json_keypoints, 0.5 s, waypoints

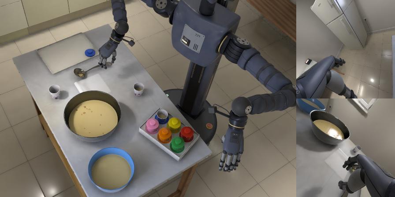R 383 -328 121, 0 0 -100, 100 -9 0, 41, tips 15 19 125, 24 75 125, 6 75 126, -10 40 66, -22 39 60. L 539 472 336, 0 0 -100, -85 -52 0, 96, tips 15 12 123, 21 -106 124, 4 -106 125, -13 -107 122, -28 -104 102. Base. Camera 1254 585 1522, -48 -34 -80, -66 75 8
{"right": {"points": [383.2, -328.0, 241.4, 352.8, -325.1, 121.4, 414.0, -330.5, 121.4], "thumb": [15.2, 18.8, 124.7], "index": [24.3, 75.1, 125.2], "middle": [6.2, 75.4, 125.7], "ring": [-9.6, 40.5, 66.2], "little": [-21.6, 38.9, 59.7]}, "left": {"points": [539.1, 472.2, 455.9, 489.4, 442.1, 336.0, 588.5, 502.5, 335.9], "thumb": [15.0, 12.0, 123.1], "index": [21.1, -105.7, 124.2], "middle": [4.0, -106.2, 125.3], "ring": [-12.6, -106.9, 121.5], "little": [-28.2, -104.4, 102.2]}, "base": [0.0, 0.0, 0.000]}

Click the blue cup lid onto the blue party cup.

{"right": {"points": [337.2, -520.5, 188.0, 307.7, -510.8, 68.1, 366.2, -530.0, 68.0], "thumb": [15.3, 18.9, 124.7], "index": [24.2, 75.8, 125.7], "middle": [6.2, 75.5, 125.6], "ring": [-9.6, 40.7, 65.9], "little": [-21.2, 39.3, 59.4]}, "left": {"points": [539.3, 472.2, 455.9, 489.5, 442.1, 335.9, 588.6, 502.5, 335.8]}}
